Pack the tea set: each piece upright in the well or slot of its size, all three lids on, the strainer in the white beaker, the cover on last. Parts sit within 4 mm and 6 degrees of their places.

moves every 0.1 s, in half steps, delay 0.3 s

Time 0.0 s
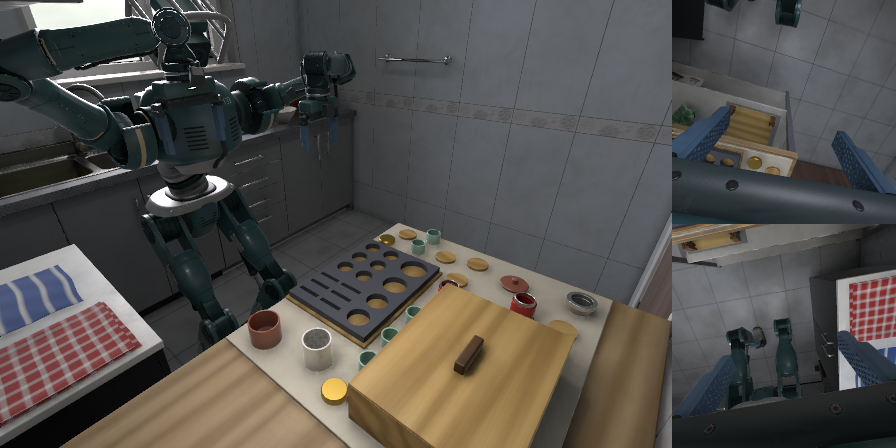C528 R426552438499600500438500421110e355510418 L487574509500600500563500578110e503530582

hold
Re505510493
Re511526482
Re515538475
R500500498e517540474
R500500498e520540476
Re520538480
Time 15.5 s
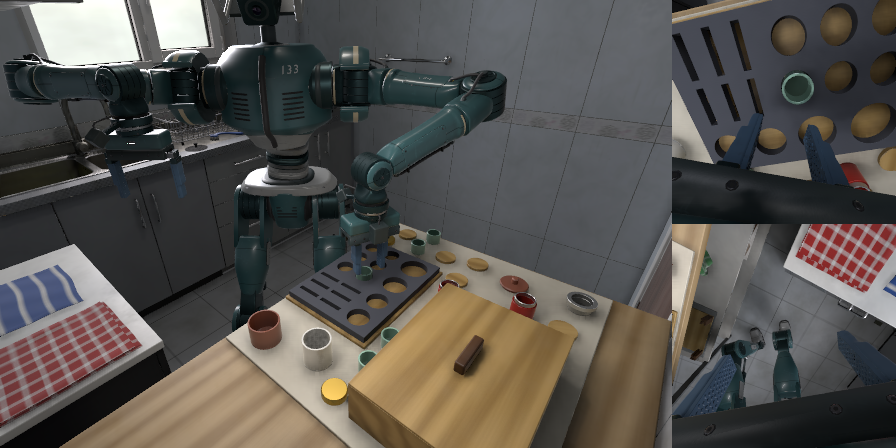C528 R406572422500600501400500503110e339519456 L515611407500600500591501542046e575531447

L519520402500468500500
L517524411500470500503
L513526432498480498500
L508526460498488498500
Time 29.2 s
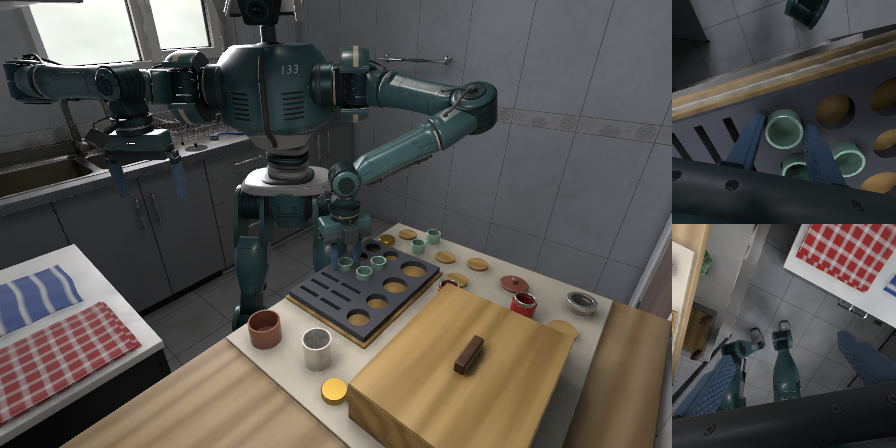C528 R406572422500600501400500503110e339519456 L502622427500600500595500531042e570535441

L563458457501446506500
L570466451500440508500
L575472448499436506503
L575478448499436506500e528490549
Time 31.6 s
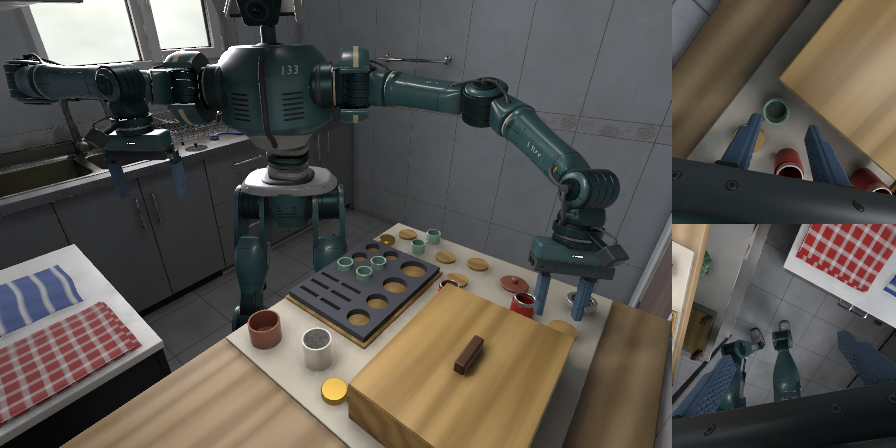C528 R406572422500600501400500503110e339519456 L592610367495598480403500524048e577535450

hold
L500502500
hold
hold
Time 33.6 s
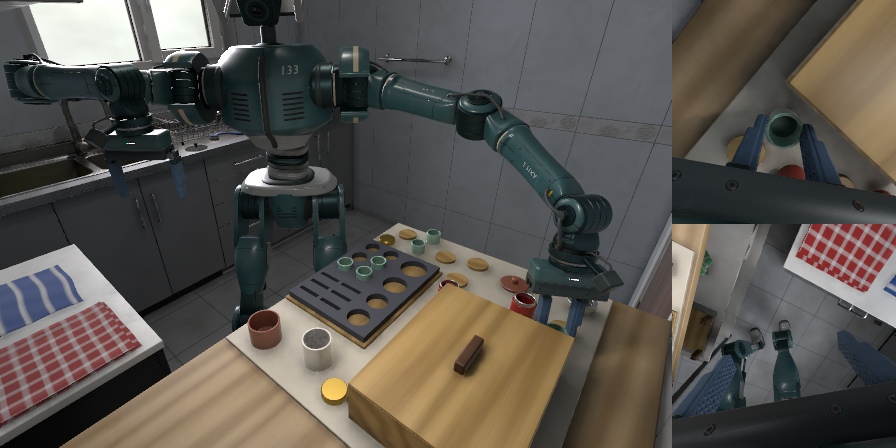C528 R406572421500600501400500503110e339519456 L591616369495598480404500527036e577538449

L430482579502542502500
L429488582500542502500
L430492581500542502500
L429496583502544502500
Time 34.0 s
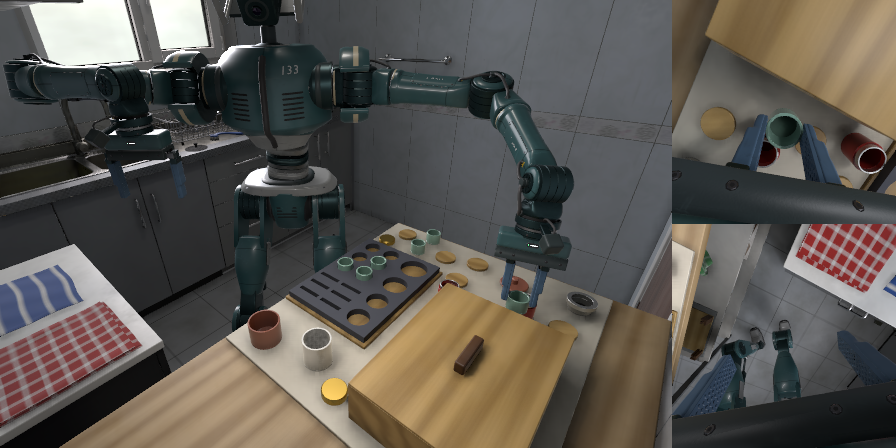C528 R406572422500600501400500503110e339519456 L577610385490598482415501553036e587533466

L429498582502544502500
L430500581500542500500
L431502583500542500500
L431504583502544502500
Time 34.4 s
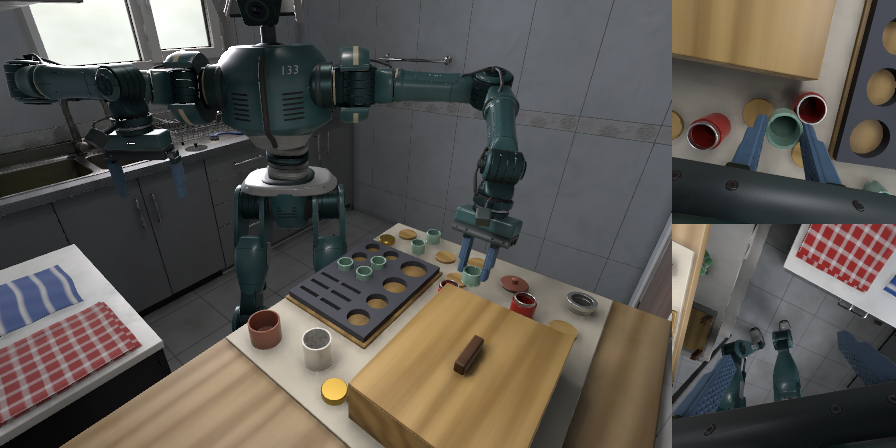C528 R406572422500600501400500503110e339519456 L561609402484598486436500577036e591532479

L431506583502544502500
L432510581502542500500
L434514578500540500500
L437516574500538502500
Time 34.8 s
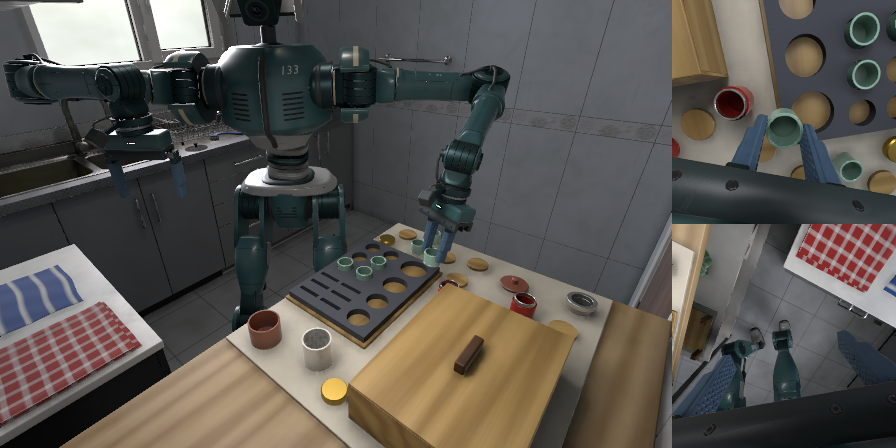C528 R406572422500600501400500503110e339519456 L546609420481598492464501593036e592533487

L451522561502530502500
L469526539502520500500
L485520517500510500500
hold
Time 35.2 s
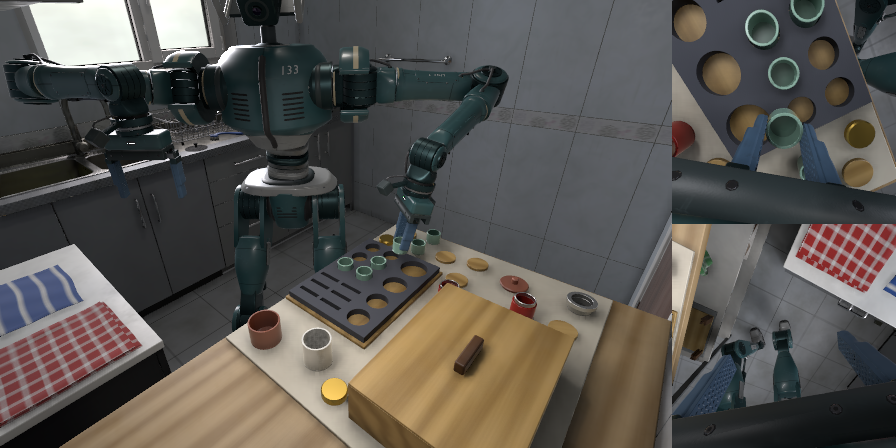C528 R406572422500600501400500503110e339519456 L533613436479598498491500600036e593533489

hold
hold
hold
hold
hold
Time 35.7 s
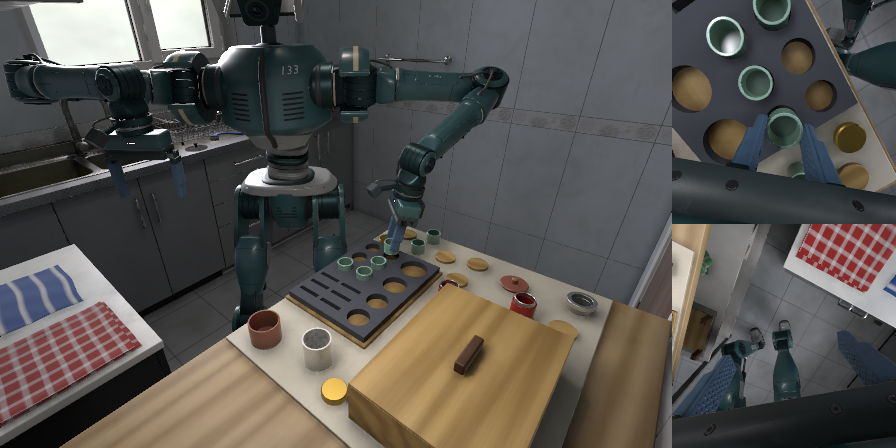C528 R406572422500600501400500503110e339519456 L531616438479598499495500600036e592534488

L502500498
hold
L500500500
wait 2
L498504500
L498506500
L498508500
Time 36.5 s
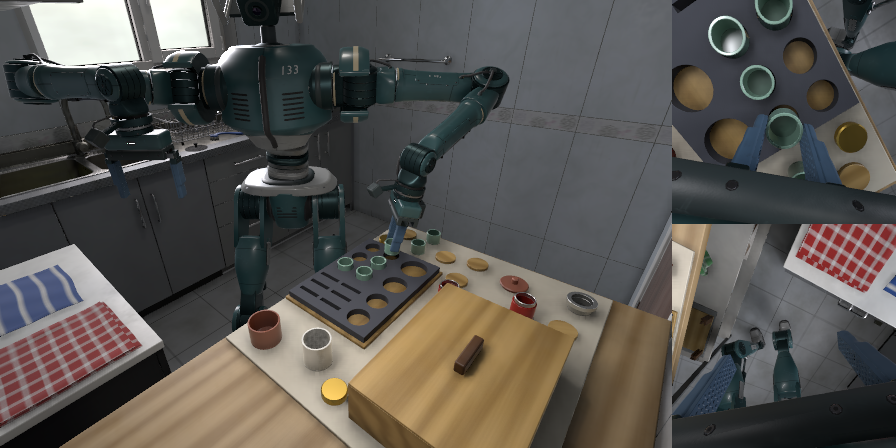C528 R406572422500600501400500503110e339519456 L531616438479598499495500600036e592534488

L500510500
L500512500
L500510500
L500510500
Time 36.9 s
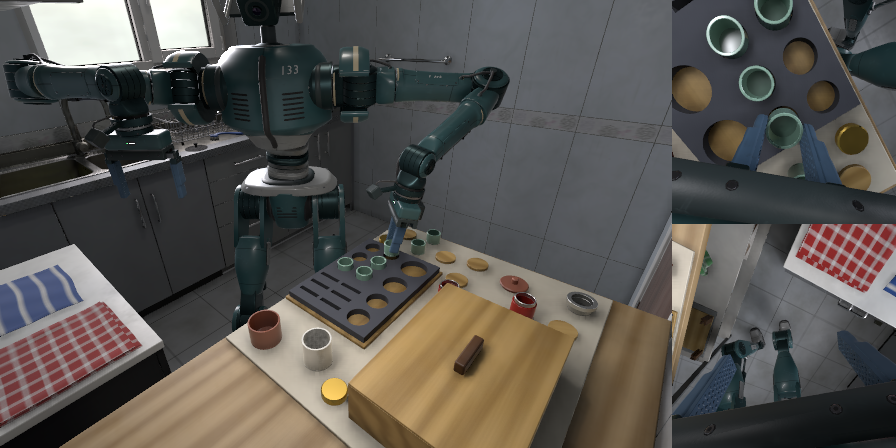C528 R406572422500600501400500503110e339519456 L530617438479598499495500600036e592534487

L500510500
L500508500
L500508500
L500510500
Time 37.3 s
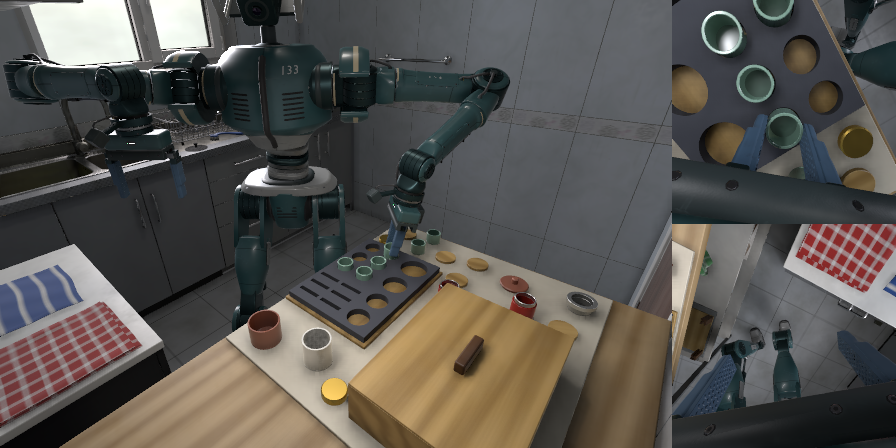C528 R406572422500600501400500503110e339519456 L530619438479598499495500600036e592534486

L500510500
hold
hold
L500500500
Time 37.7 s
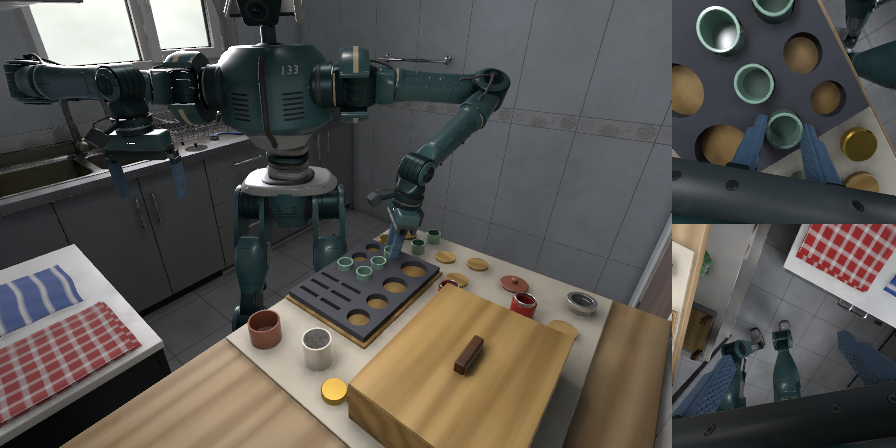C528 R406572422500600501400500503110e339519456 L530621438479598499495500600036e592535485

hold
hold
L498500502
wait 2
L500500500500500500510
L500500500500500500506
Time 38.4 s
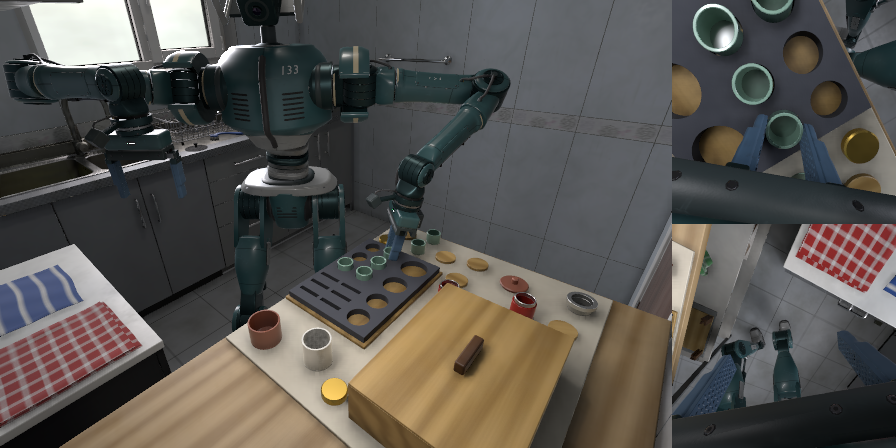C528 R406572422500600501400500503110e339519456 L530622438479598499495500600036e592535485

hold
L497484496
L493460493500502500500
L478450472500506498500
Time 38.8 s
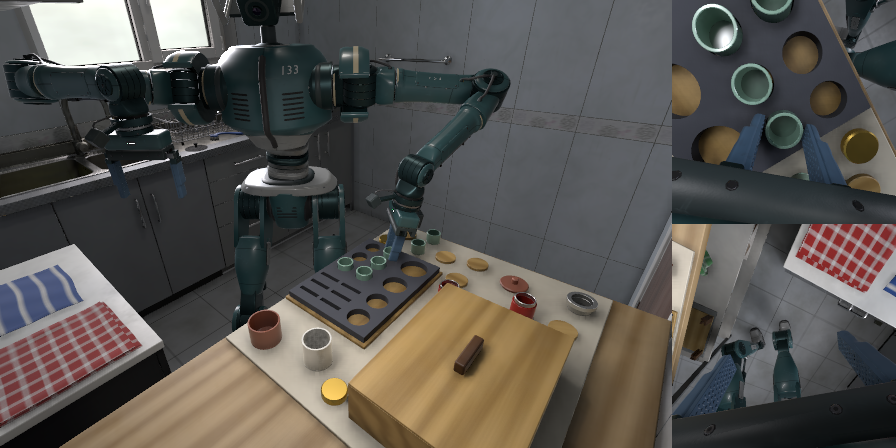C528 R406572422500600501400500503110e339519456 L530622438479598499495500600042e592535485

L458452443499510496505
L442460426501514494500
L438470423501514494507
L436478423499514494500e452496393
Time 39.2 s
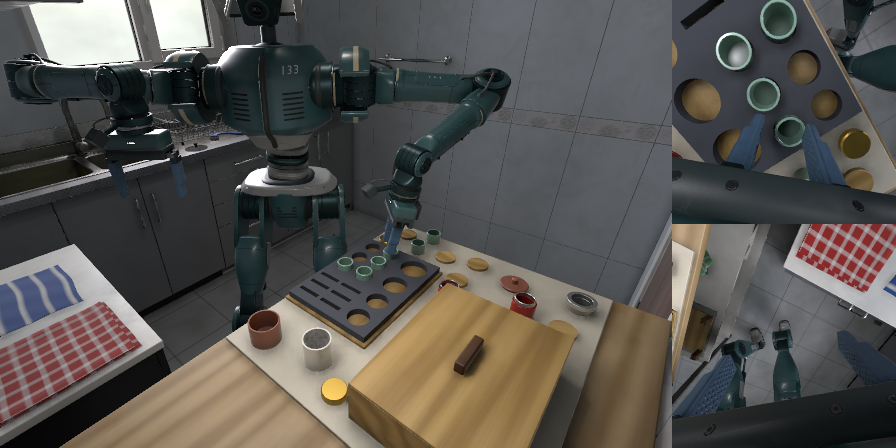C528 R406572422500600501400500503110e339519456 L525612432481598499500501600047e591534478

L435482427497514495506e446488401
L435486427497516495500
L433488432499516496507
L434492436499514496500
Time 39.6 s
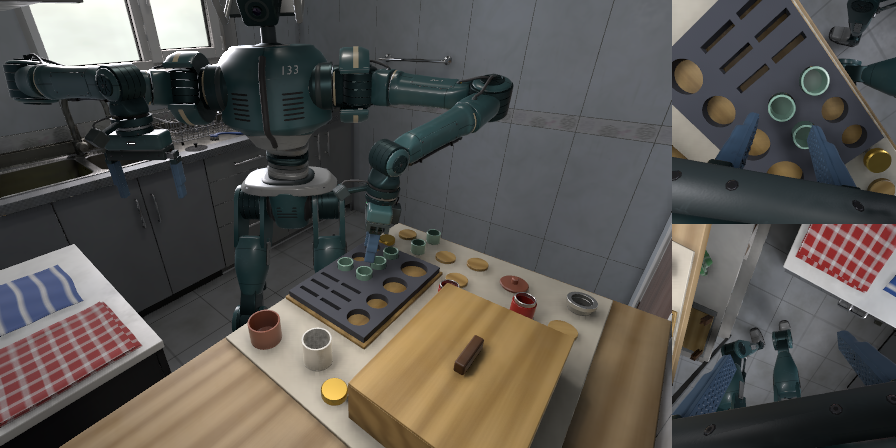C528 R406572422500600501400500503110e339519456 L513607417485599501509501600058e584534460

L433494438497514495504
L433496442497516495500
L432498444497516495500
L431500449499514494500
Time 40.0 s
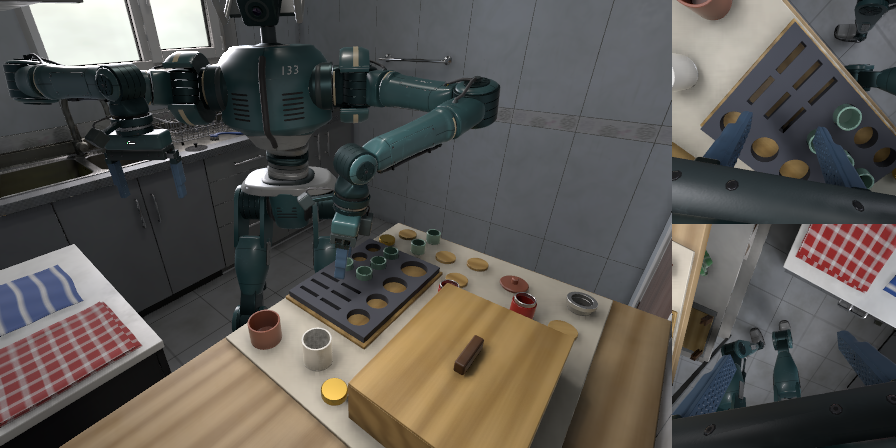C528 R406572422500600501400500503110e339519456 L497605400490599502522501598071e566533437

L429502451499514494500
L430506455497516495500
L433510458497516495500
L433518462497514495500
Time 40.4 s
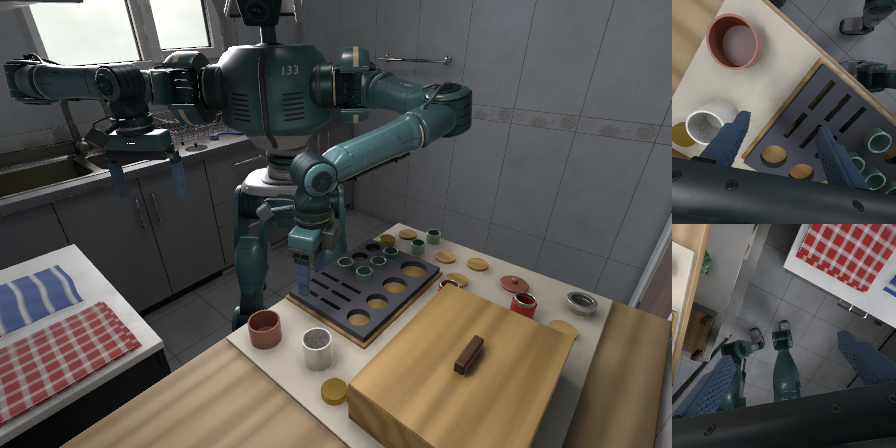C528 R406572422500600501400500503110e339519456 L481605388495600502533500594071e548534426

L436526466497512495500
L452532475497510496500
L475534487500506498500
L491526494
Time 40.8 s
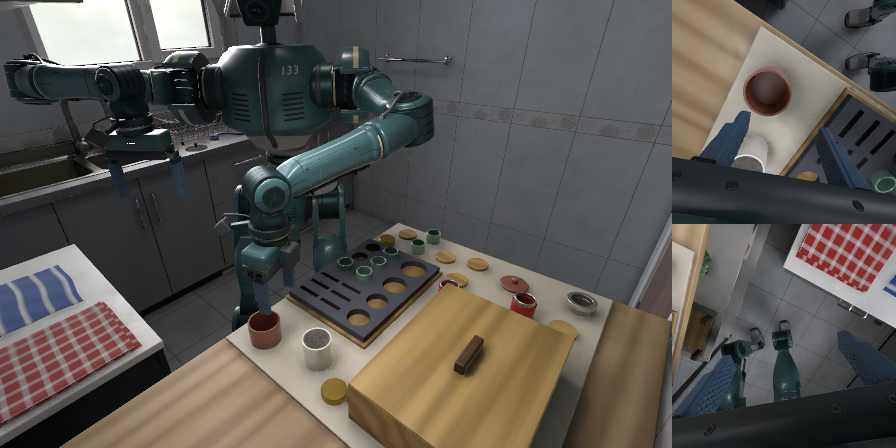C528 R406572422500600501400500503110e339519456 L467609380499600501543499590071e529537420

L498512498
L500502500498500500500
hold
hold
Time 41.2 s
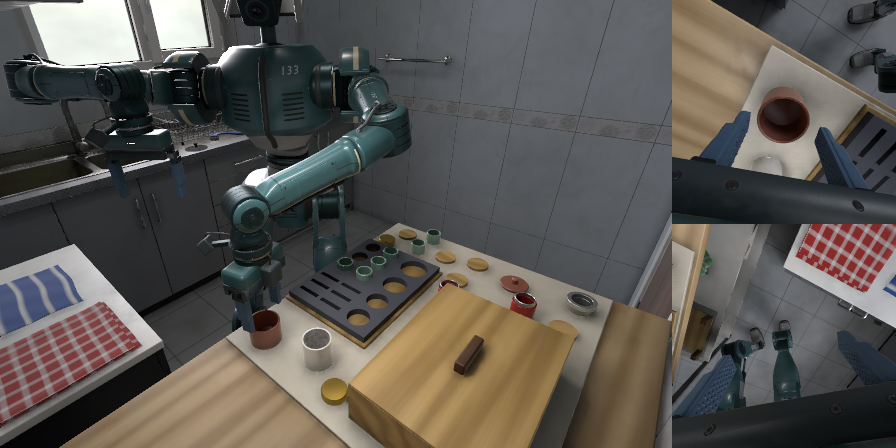C528 R406572422500600501400500503110e339519456 L463614378500600501546499589071e523540419

L500506500
L500514500498502500500
L500528500
L500538500
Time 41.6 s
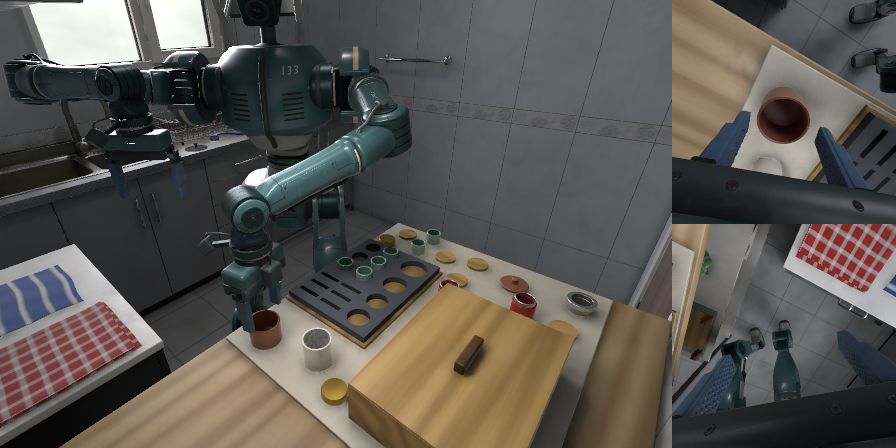C528 R406572422500600501400500503110e339519456 L463614378500600500546500589071e523540419

L500534500
L500522500
L500514500
L500508500
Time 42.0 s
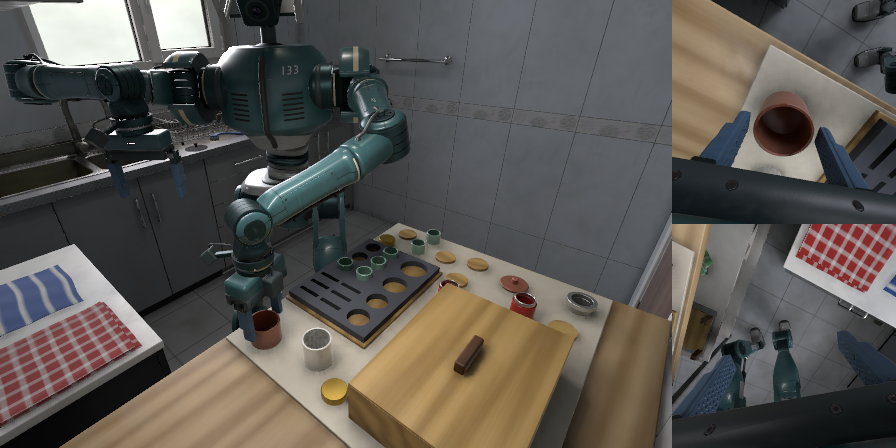C528 R406572422500600501400500503110e339519456 L463621378500600500547500588071e522544420

hold
hold
L500500500500498500483
hold
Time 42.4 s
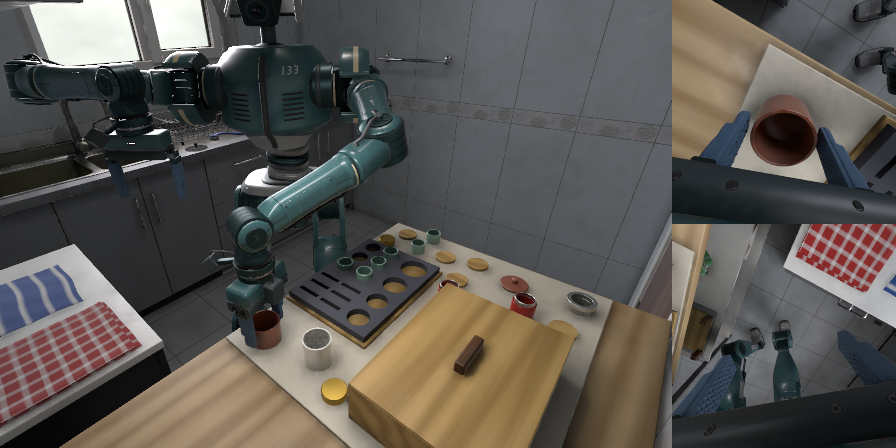C528 R406572422500600501400500503110e339519456 L463623378500600500547500588071e522545420

hold
hold
hold
hold
L504494501500500500492
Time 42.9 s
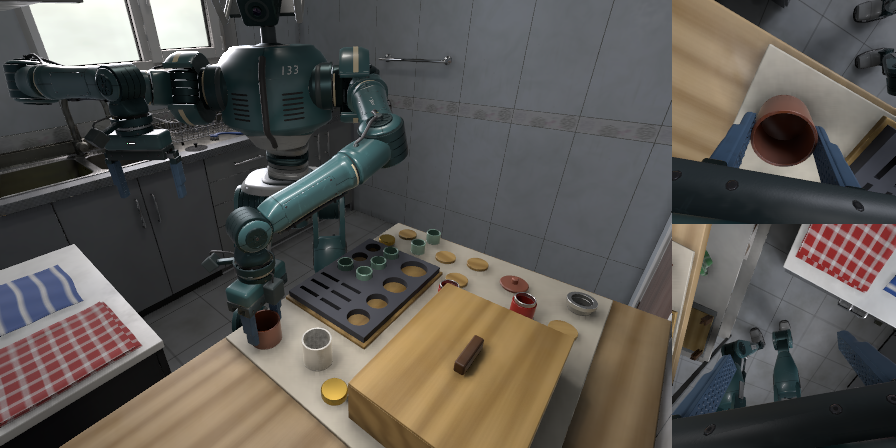C528 R406572422500600501400500503110e339519456 L463623378500600500546500589059e521545420

L516476509
L534462520500498500500
L562462537500494502500e581464508
L585470548500492500500
L596478552500490500500
L596484554502490500500
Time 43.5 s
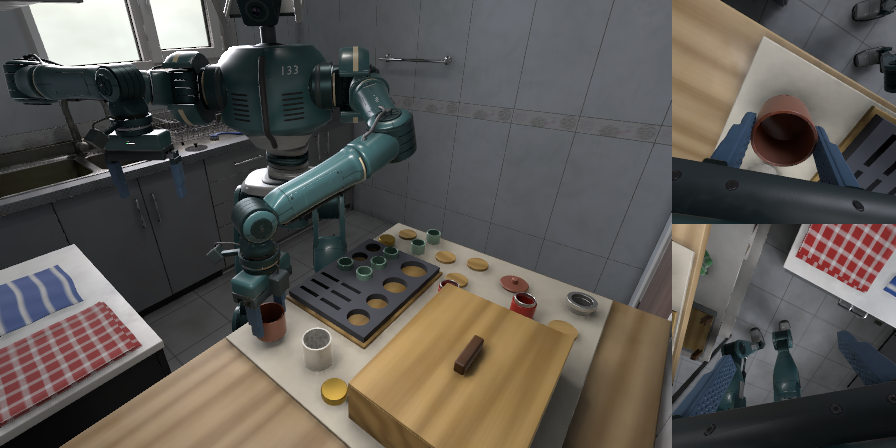C528 R406572422500600501400500503110e339519456 L467619380500600499545501589059e527542420

L597486556502492500500
L597488556502492500500
L597490556502490500500
L594492555502490500500
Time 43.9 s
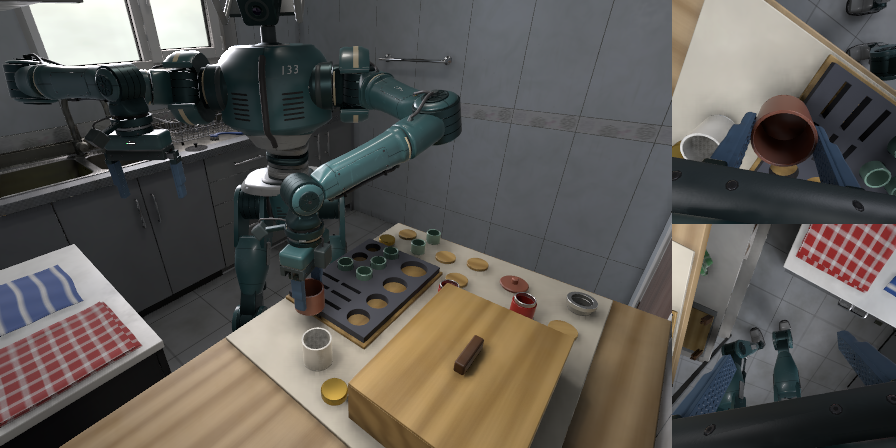C528 R406572422500600501400500503110e338519456 L486614391499600499539501592059e550536427

L596496554502490500500
L596496554502492500500
L594498555500492498500
L594502555500490498500
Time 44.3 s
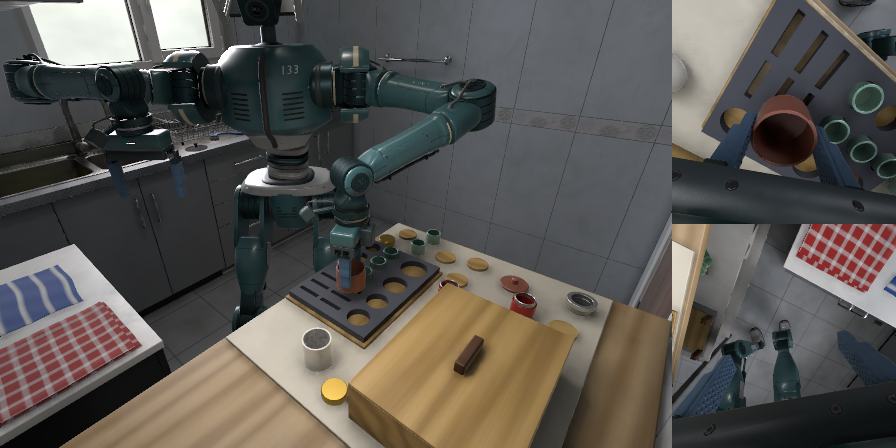C528 R406572422500600501400500503110e338519456 L510611405499600499532501595059e574533446

L594506555502490500500
L583512549502492500500
L560520535
L534522520500498500500
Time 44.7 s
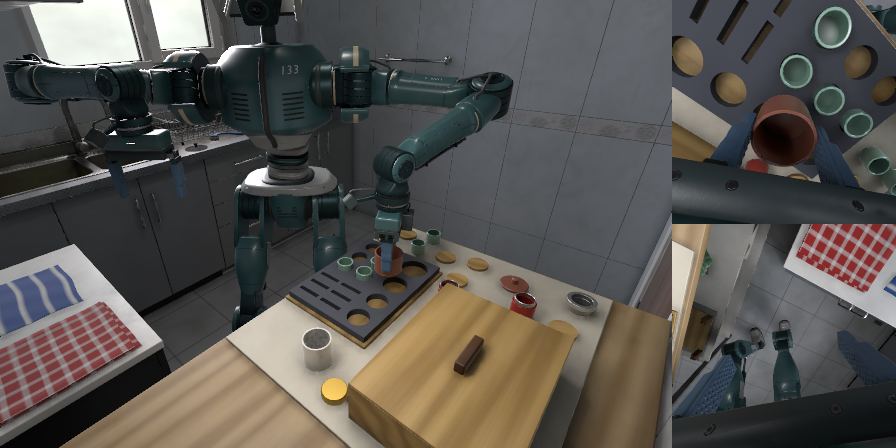C528 R406572422500600501400500503110e338519456 L531611417500600499525501597059e587533467

L514514507500498500500
L504504501
hold
hold
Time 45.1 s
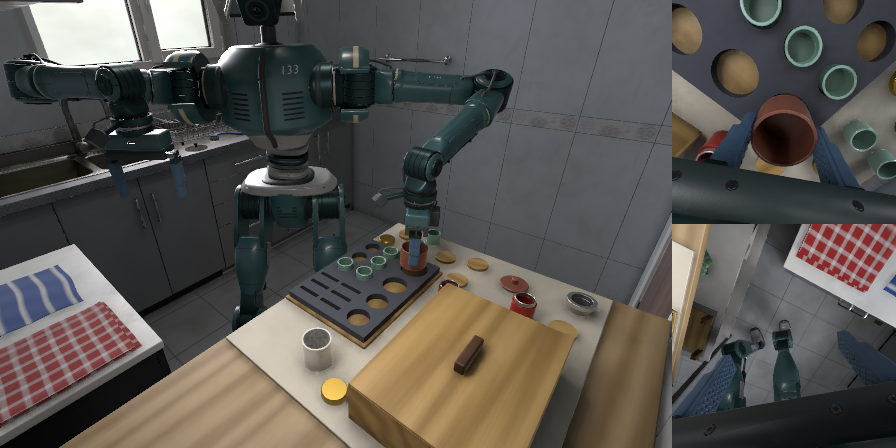C528 R406572422500600501400500503110e338519456 L542615424499600500522501598059e590534477

hold
L500502498
L500506498502500498500
L500510500
L500510500
L500510500
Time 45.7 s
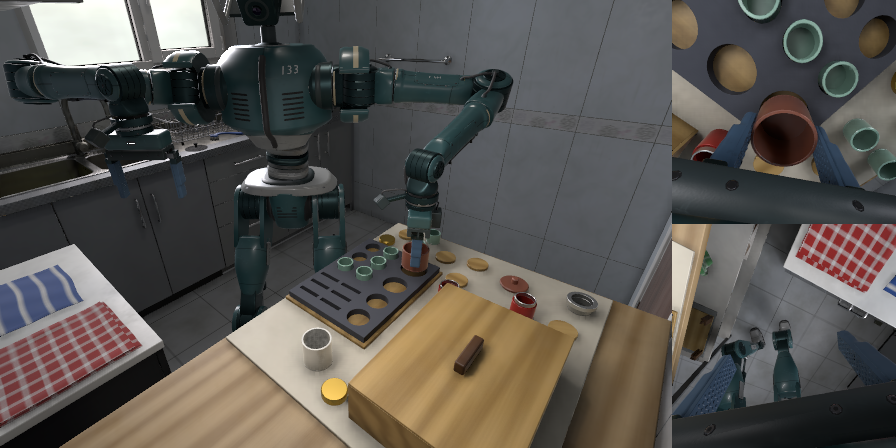C528 R406572422500600501400500503110e339519456 L542615424500600500522501598059e590534476

L500510500
L498508500
L498508500
L500508500
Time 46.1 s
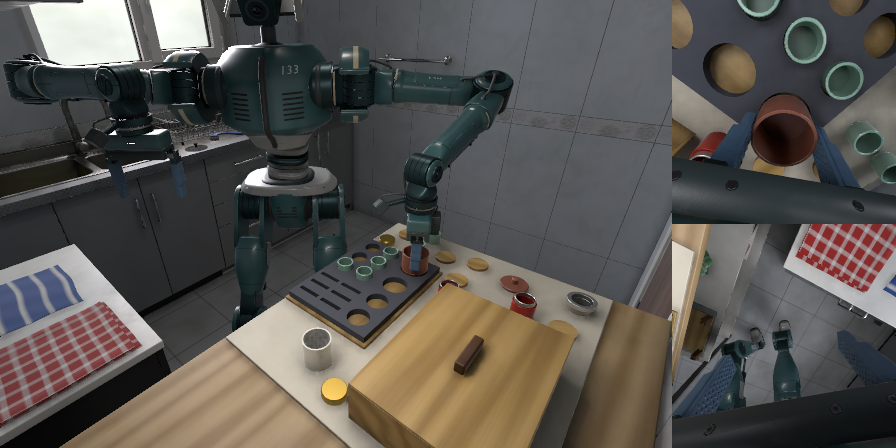C528 R406572422500600501400500503110e339519456 L542618424501600500522500598059e590534475

L500508500
L500508500
L500508500
hold
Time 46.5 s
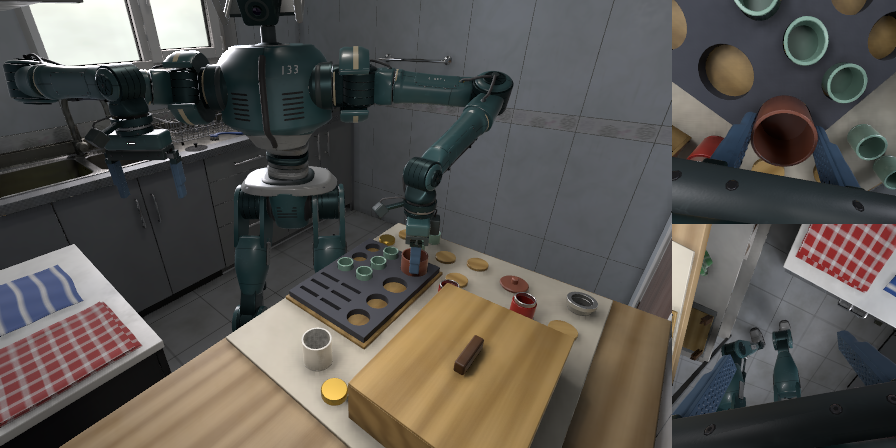C528 R406572422500600501400500503110e339519456 L542620424500600500522500598059e590535474

hold
L500500500500500500510
L500500500500500500505
hold
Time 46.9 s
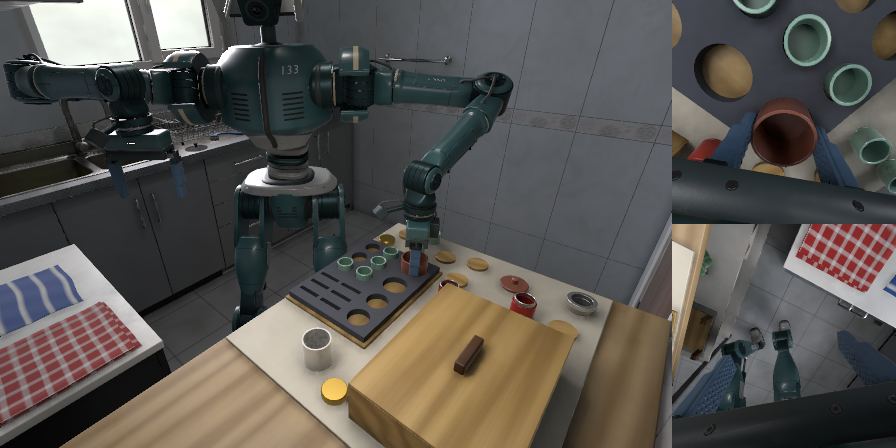C528 R406572422500600501400500503110e339519456 L542621424500600500522500598059e589535474

L500482500
L500456500
L487438488e502482500
L469430469e494480471
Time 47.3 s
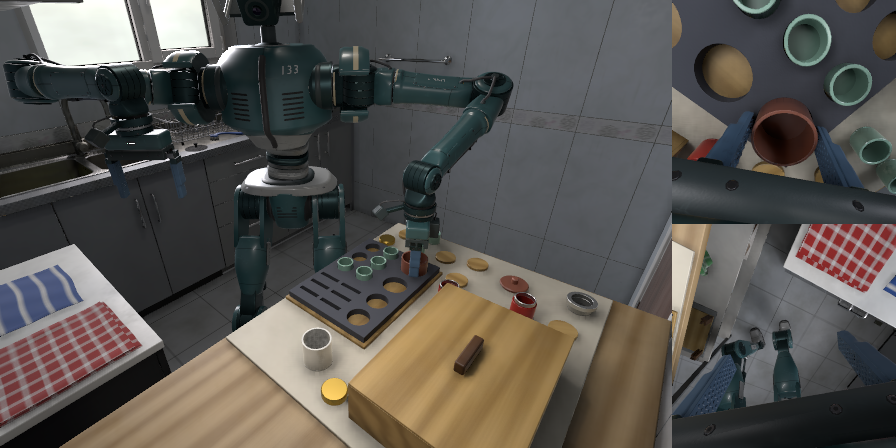C528 R406572422500600501400500503110e339519456 L542621424500600500522500598064e590535474

L453442446e480484439
L437464431e465488415
L430480424500500502500e453490405
L427488421e445490409
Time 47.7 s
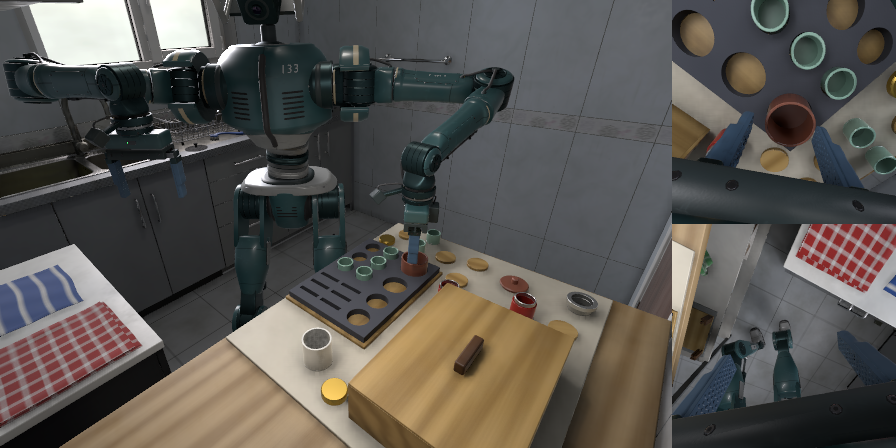C528 R406572422500600501400500503110e339519456 L538607419501600500522500598064e588531468

L428496423
L428500423
L428502423
L427504421
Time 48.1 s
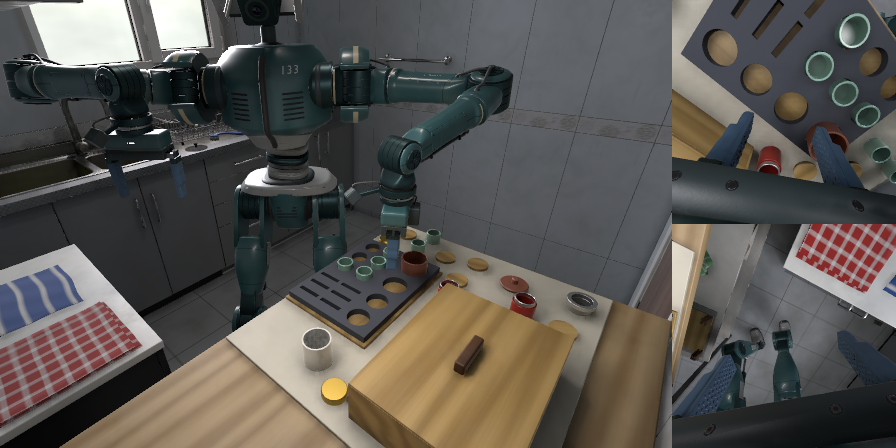C528 R406572422500600501400500503110e339520456 L522603402500600500522500598064e576529448

L427508421
L429512420
L431518422
L434522425
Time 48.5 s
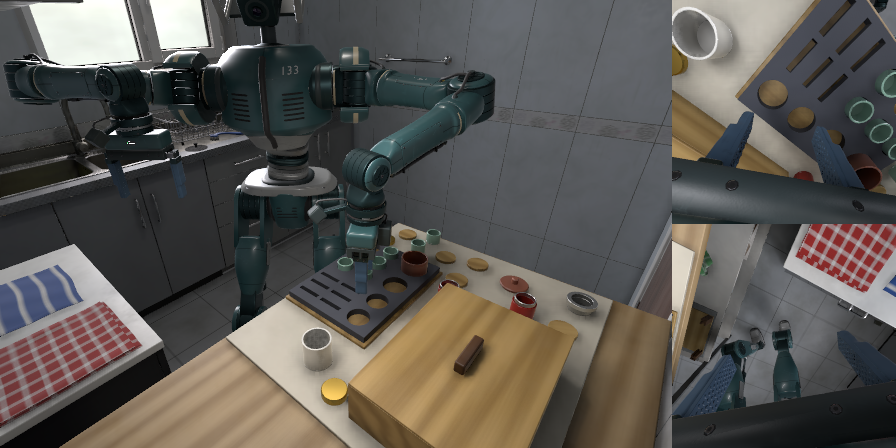C528 R406572422500600501400500503110e339519456 L506604384500600501522499598064e559531432

L448526441498498500500
L468532462
L486526478498500500500
hold
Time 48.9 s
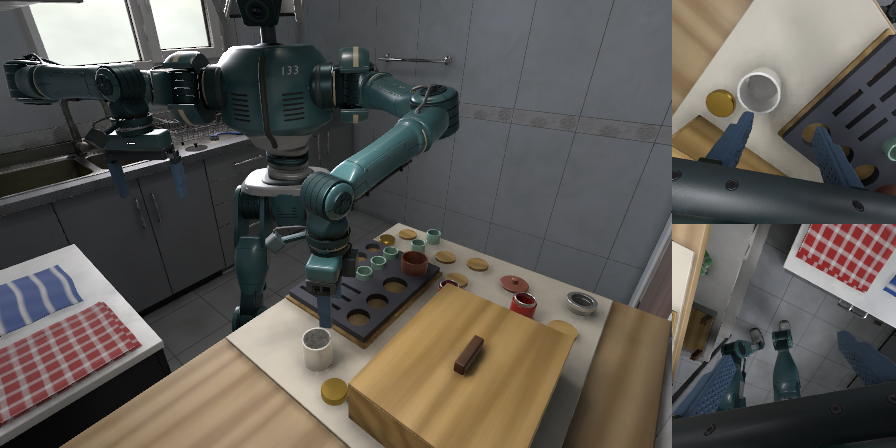C528 R406572422500600501400500503110e339519456 L491608368500600501522499598064e539536422

hold
hold
hold
L500510500
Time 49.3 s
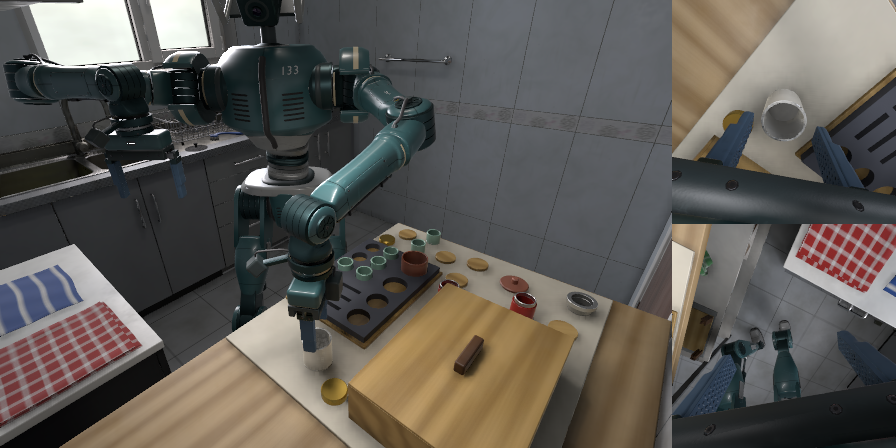C528 R406572422500600501400500503110e339520456 L488612364500600500521500598064e534538421

L502520500
L502532500
L500538500
L500534500
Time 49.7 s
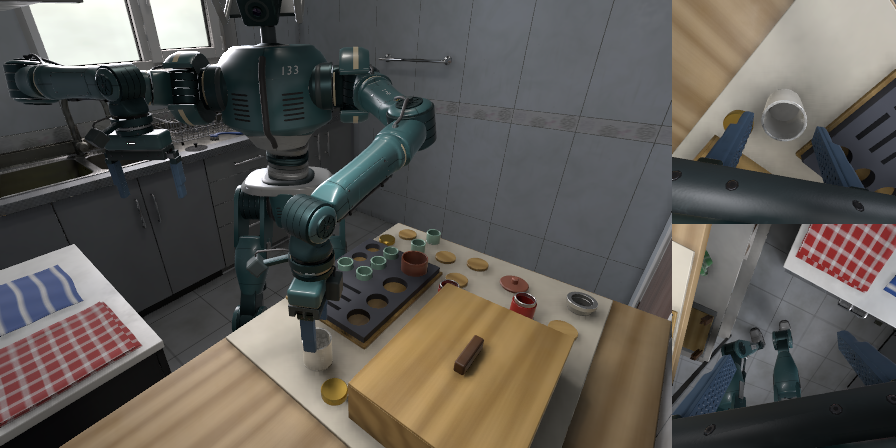C528 R406572422500600501400500503110e339520456 L488613364500600500521500598064e534539421

L502524500
L502514500
L500508500
hold
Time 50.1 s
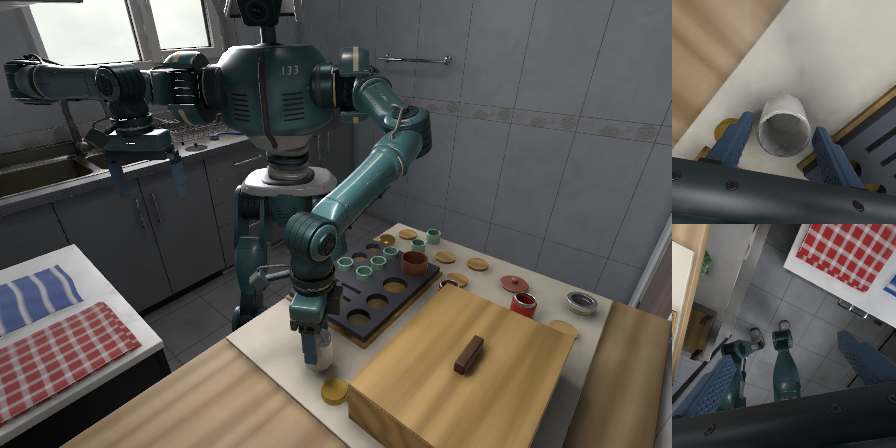C528 R406572422500600501400500503110e339520456 L489620364500600500521500598064e533543421

hold
L500500500500500500482
hold
hold
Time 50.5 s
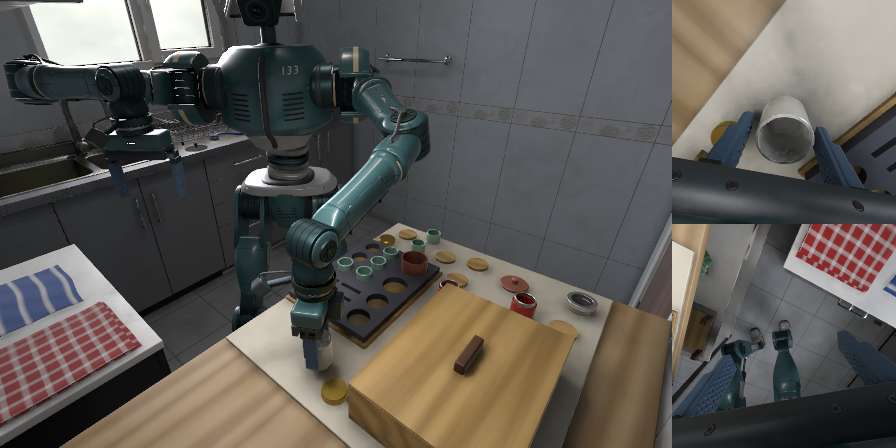C528 R406572422500600501400500503110e339520456 L489622364500600500521500598064e532544421

hold
L500496502
L506480509500500500492
L518462519
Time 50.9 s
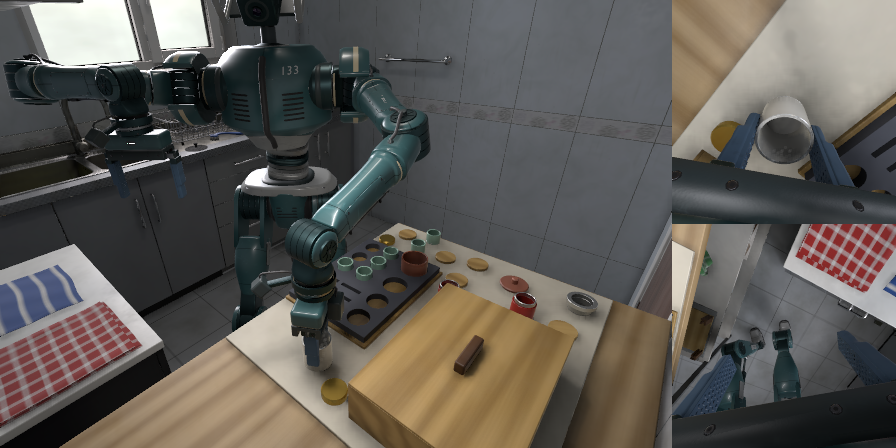C528 R406572422500600501400500503110e339520456 L489622364500600500521500598051e532544421

L539458541
L557462562
L567472572e596466540
L568480574
